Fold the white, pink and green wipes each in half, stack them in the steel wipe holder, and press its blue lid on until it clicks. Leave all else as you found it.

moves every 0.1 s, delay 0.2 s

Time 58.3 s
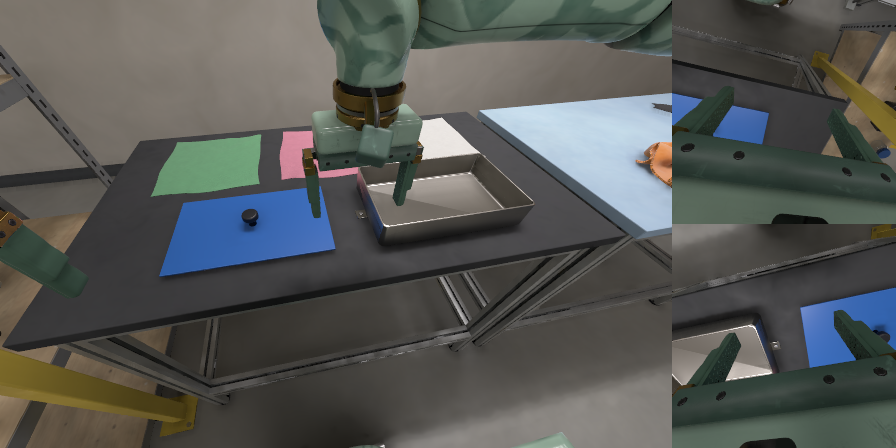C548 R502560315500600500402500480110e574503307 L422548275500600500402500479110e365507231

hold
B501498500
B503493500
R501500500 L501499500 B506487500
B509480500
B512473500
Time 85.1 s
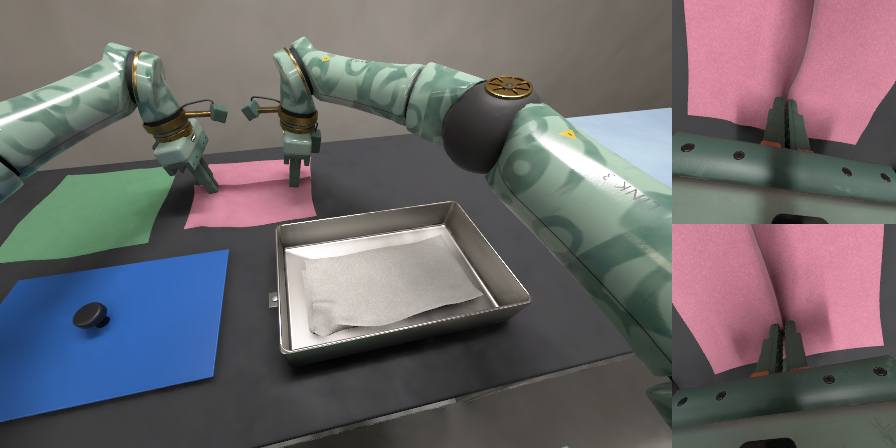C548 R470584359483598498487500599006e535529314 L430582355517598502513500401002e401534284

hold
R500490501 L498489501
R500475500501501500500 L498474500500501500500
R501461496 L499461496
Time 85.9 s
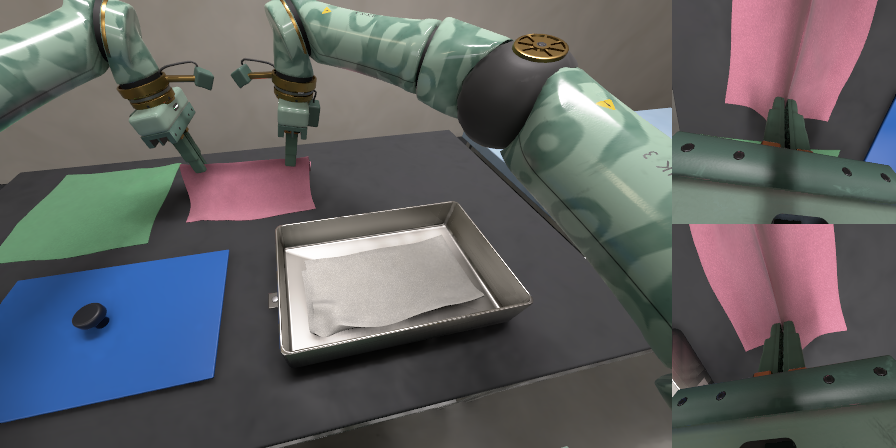C548 R471570358483598499488499599002e536521312 L429568353517598502512500401002e401526283

R503463479 L503463479
R502478486 L502478486
R501493495
hold
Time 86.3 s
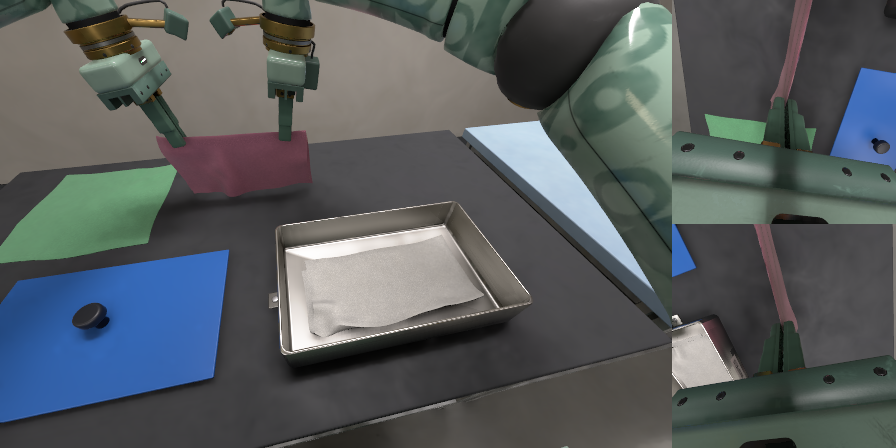C548 R472552351483599499488499599002e540510310 L430550346517598503512501401002e397516279

R500500500
hold
hold
hold
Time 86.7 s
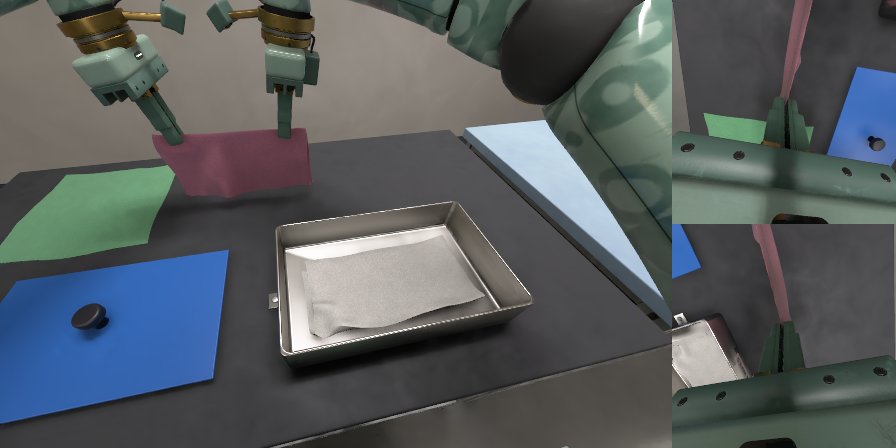C548 R472550349483599498488500599002e540509310 L430549345517598502512500401002e397515278

hold
L500499499
hold
hold
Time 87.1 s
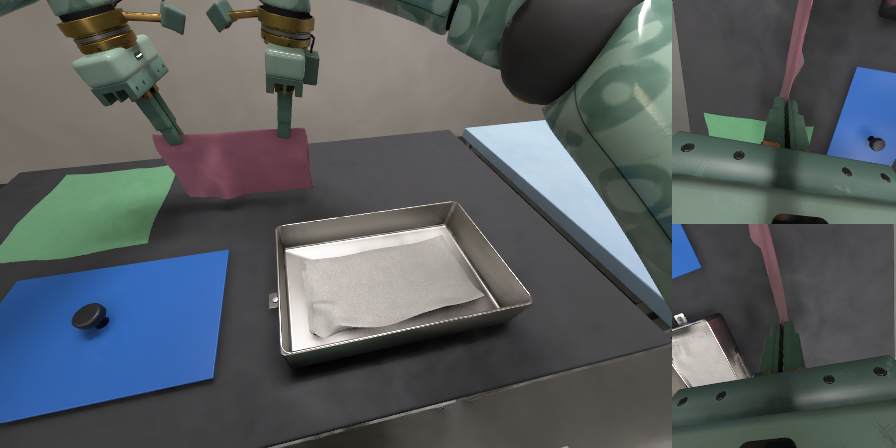C548 R472550349483599498488500599002e540509310 L430549345517598502512500401002e397515278

hold
B500499500
B498491500
B495477500
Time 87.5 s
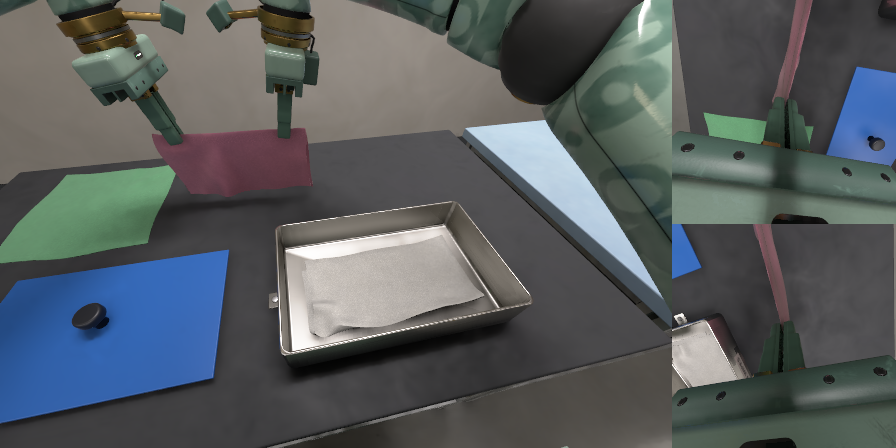C548 R472550349483599498488499599002e540509310 L430549345517598502512500401002e397515278

R504499499500500501500 B492463500
B491456500
B491458500
B492465500
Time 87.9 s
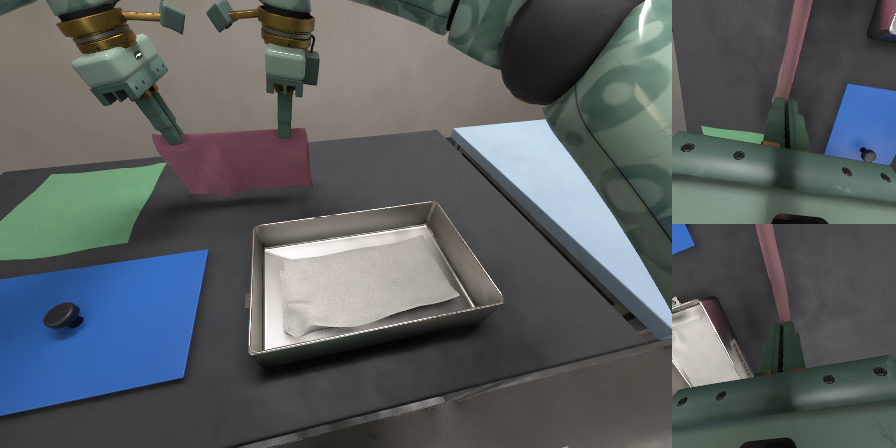C548 R472550349483598499488499599002e538509310 L430549345517598502512500401002e394515278

B495478500
hold
hold
hold
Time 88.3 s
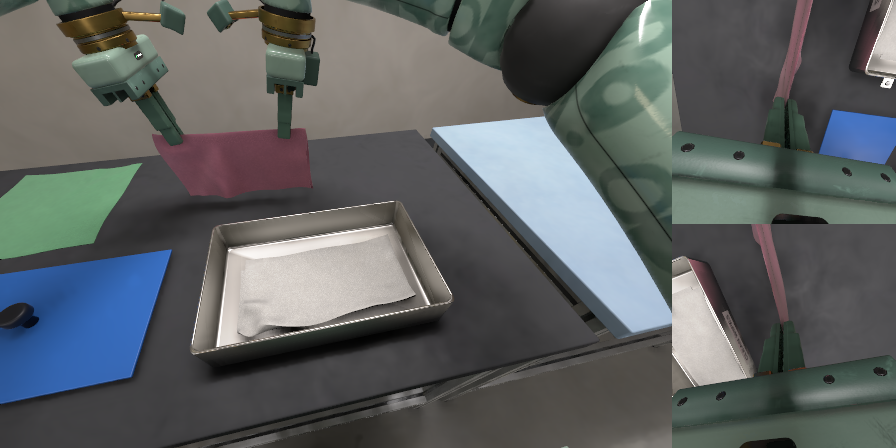C548 R472550349482598498488499599002e539509310 L430548345517599502512500401002e396515278

hold
hold
hold
hold
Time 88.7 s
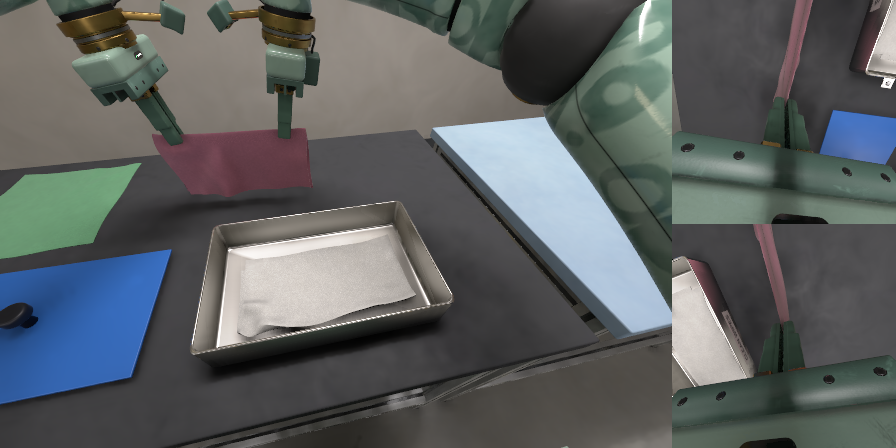C548 R472550349482598498488499599002e540509310 L430549345517598502512500401002e397515278

hold
R524499500500499500500 L524499498500499500500
R546500500500498500500 L547500497500498500500
R555501496499497500500 L556501492501497501500
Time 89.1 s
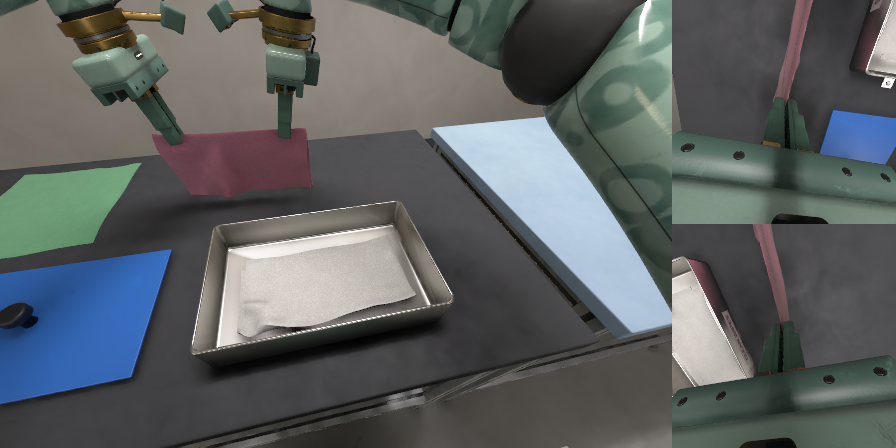C548 R472550349483598498488500599002e541509310 L431549345517598502512500401002e397515278

R547502490499497500500 L548502487501497500500
R536502483499497499500 L536503480
R529503478 L529504475500498499500
R524506470499498499500 L525507467500498499500
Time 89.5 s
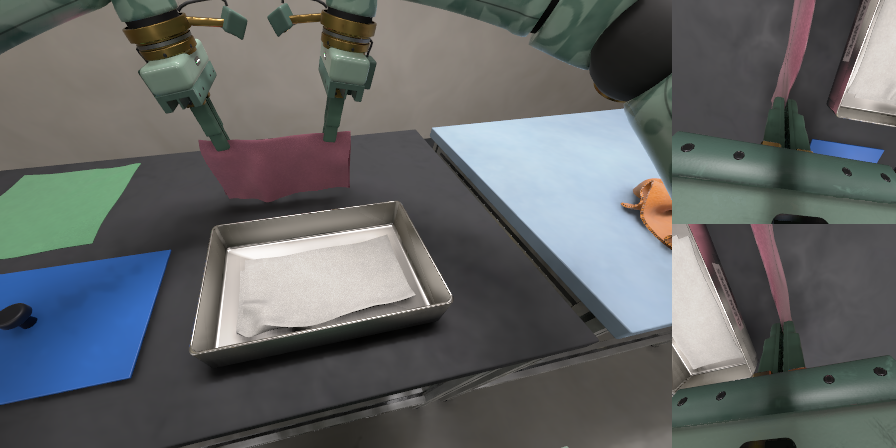C548 R493551347482598498484499599002e561509311 L452550341516599503516501401002e403516281

R521509462500498500500 L522509460500498499500
R517511457500498500500 L518510455e486515496
R515512455499498500500 L515510454499499499500e485517495
R512511456 L511511455
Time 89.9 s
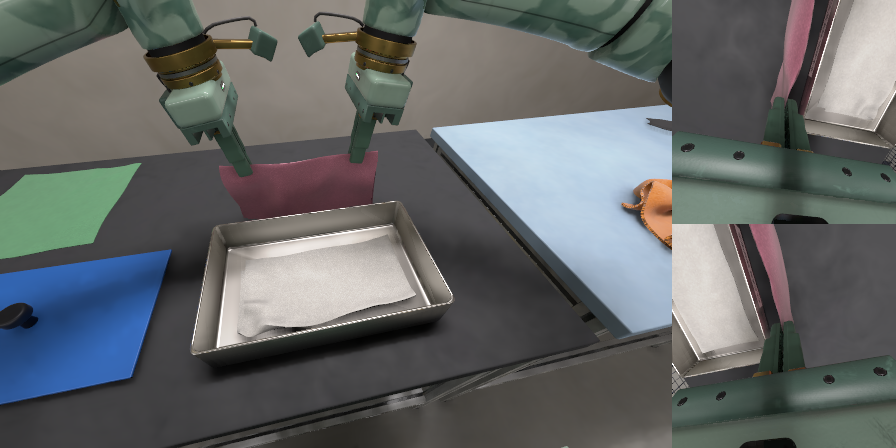C548 R501554336483598498482499598002e577511308 L461553329517599504519501402002e399519281

R509509458 L509510458
R508510459 L508510459
R508511461 L508510462
R507514465 L507513465
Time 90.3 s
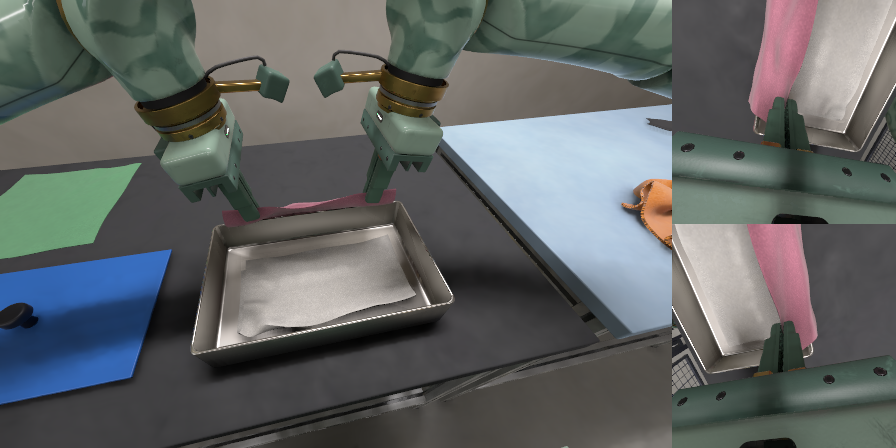C548 R507559319483598497480499598002e587514305 L466557310517598504520501402002e394525279

R506516469 L506516469
R505519473 L505520474
R505522476 L505522477
R504522480 L504522480
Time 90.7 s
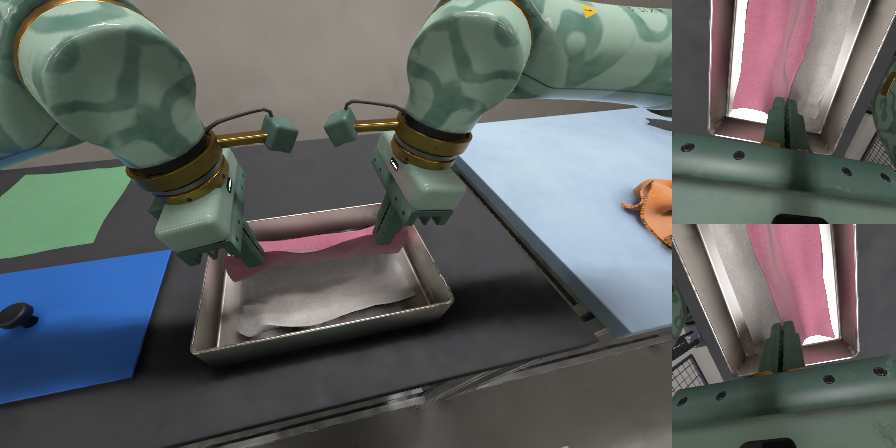C548 R510564304483598497480499598002e591517304 L469563296517599504520501402002e392530278

R503522484 L503521483
R502521487 L502520487
R502519490 L502519490e500518500
R501512494 L502513493e500514500
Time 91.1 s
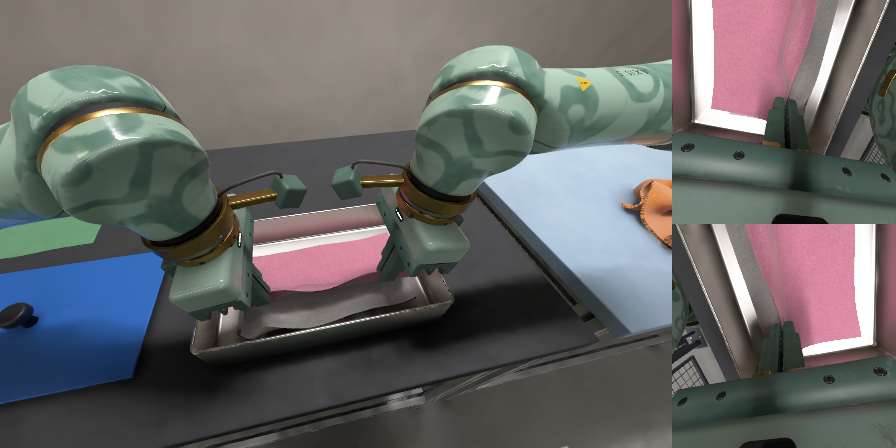C548 R511575295483598496480500598002e593522304 L471574287516599504520500402002e392536278

R501504498 L501504497500500499500e499505499
R500500499
hold
hold
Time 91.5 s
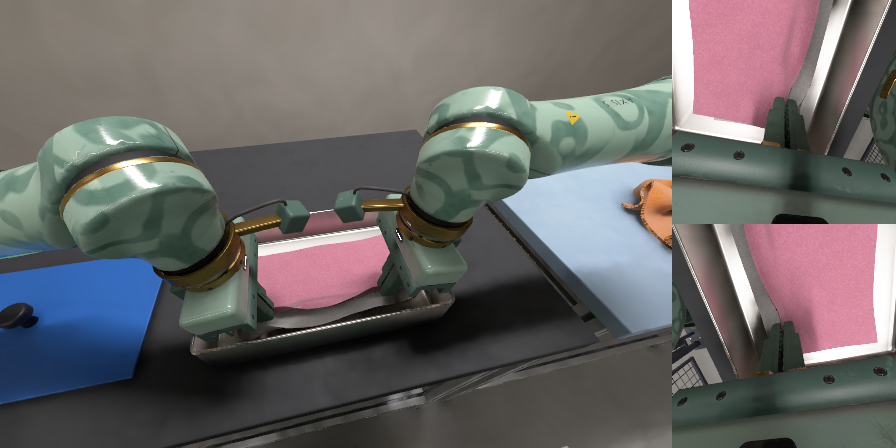C548 R512579293483598497480500598002e593525305 L471578285517598504520500402002e392541278

R500499499500500500522 L500500499500500500522
R501499498
R501498498 L500498498
R500495497 L501495497
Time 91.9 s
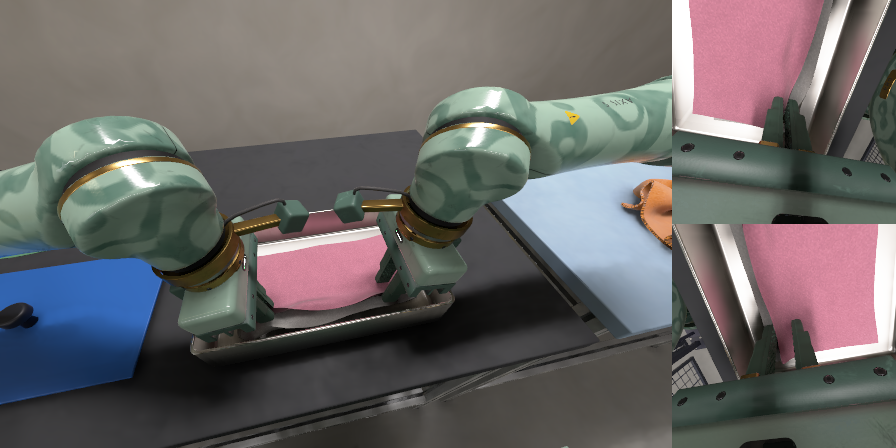C548 R512579293483598496480500598024e593525305 L471578285517598504520500402019e391541278

R500490496 L501490496
R501487495 L501486495
R501490496 L501490496
hold
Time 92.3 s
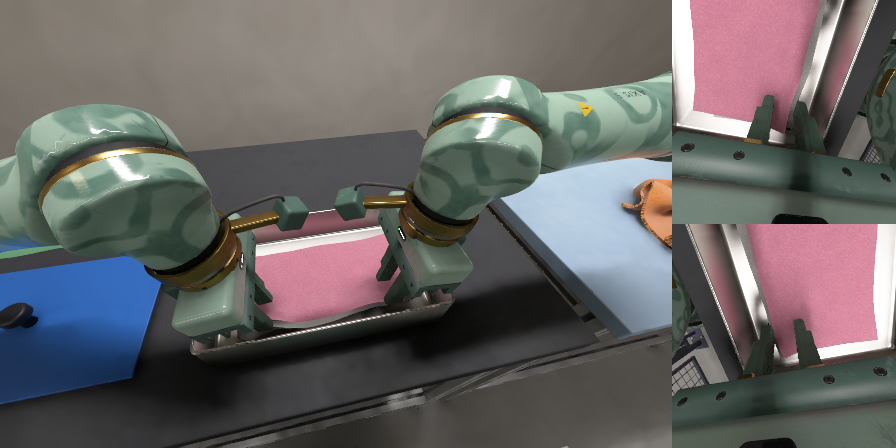C548 R512577292483598497480500598024e593524305 L471575284517598504520500402024e392540278

hold
hold
hold
R501484499 L500483500
R501468500500500500516 L500468501500499501516
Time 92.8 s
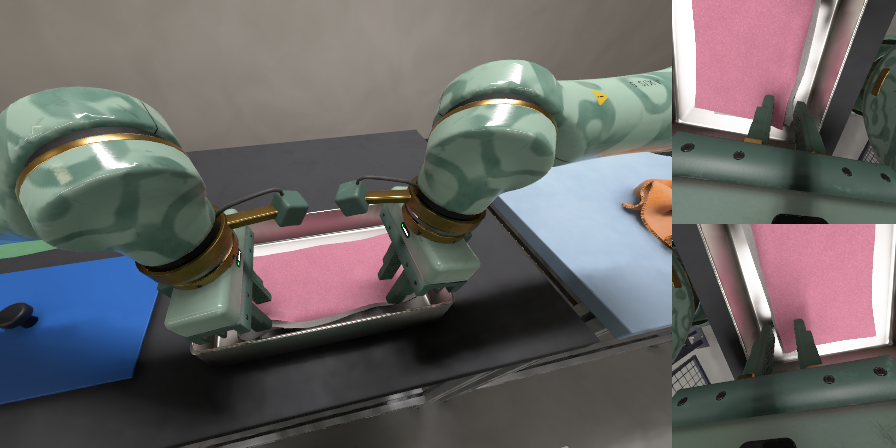C548 R512575291483598496480500598024e593523304 L472574283517598504520500402024e392539279

R499459505 L499459505
R496462512500500500513 L497462512500500500513
R488476525 L487476526
R479491537 L478492538
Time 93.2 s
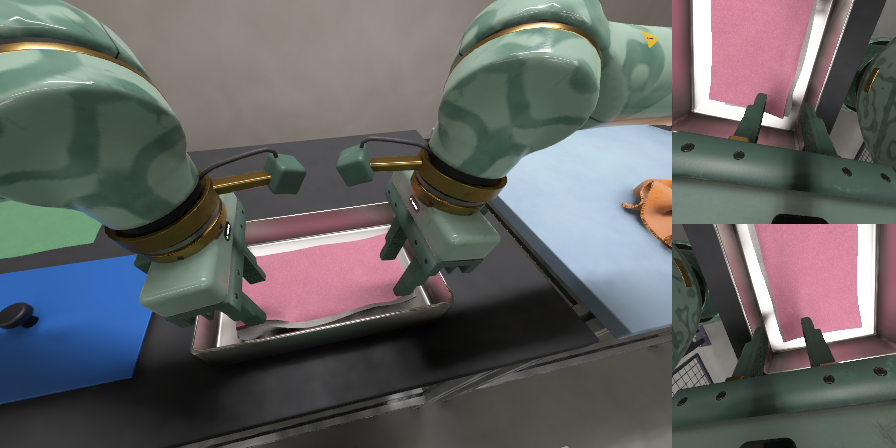C548 R512564292483598497480500598040e593517303 L471563284516599504520500402040e393531279

R474499543 L473500543
R475501543 L473501542
R476500541501501500500 L474500541501500501500e494498495
R476500541 L473500541e497498497
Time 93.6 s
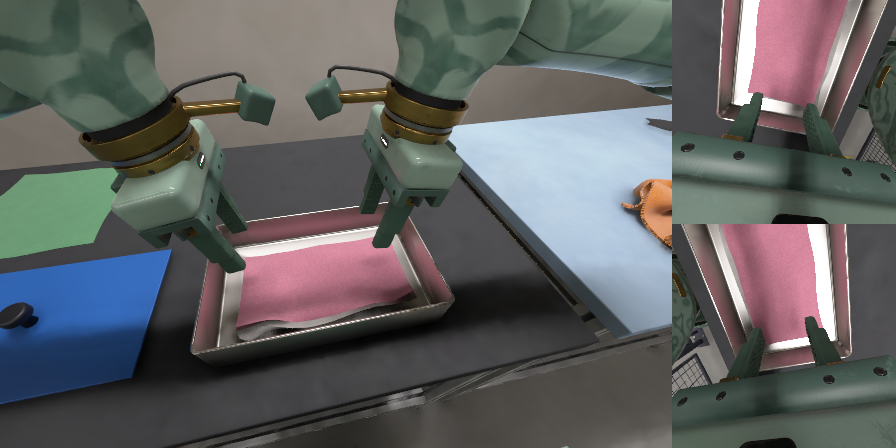C548 R505558306483598496480501598048e586514306 L464556298517598503520499402048e389526275

R475501541 L473500541
R475501541 L474500541501501501500
R477502540 L475501539
R477503540 L475502539
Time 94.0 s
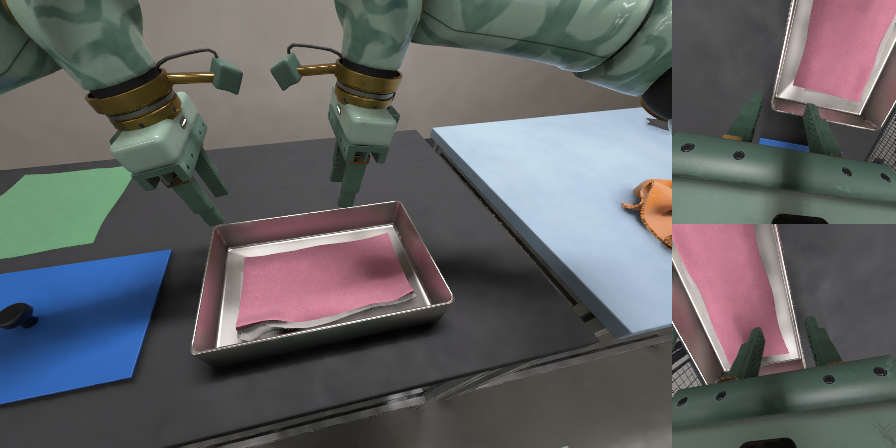C548 R496558321483599496481501598048e574513310 L454556313517598503520499402048e387525274

R477507540 L475507539
R476512539 L476513539
R477519539 L476519538
R478524538 L477523537500500501500
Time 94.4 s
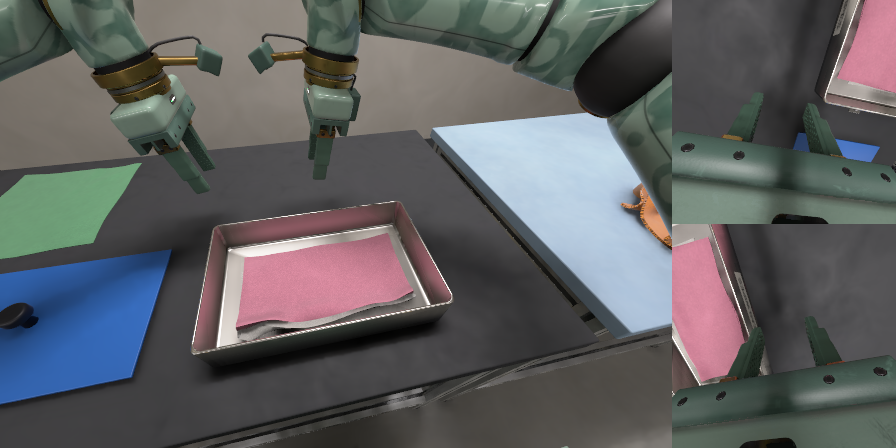C548 R484559340483598496481501598048e560514312 L443557332517598503519500402048e390523275

R478527537 L477527536
R480527535501501500500 L479527534
R487518522 L486518521501500501500
R495507508
